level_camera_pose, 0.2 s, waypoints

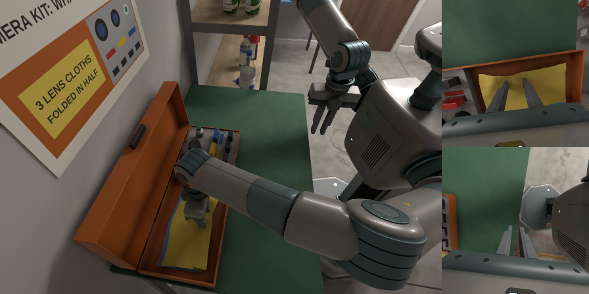R 317 555 542, 0 100 0, 99 0 -17, 19. L -64 669 288, 0 100 0, -17 0 -99, 39. Base. Camera 1503, -1 76 65, 100 2 0
R579639386500600500599500483019 L484667322500600500483500401039 B500500500

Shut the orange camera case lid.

L484665322500600500483500401040
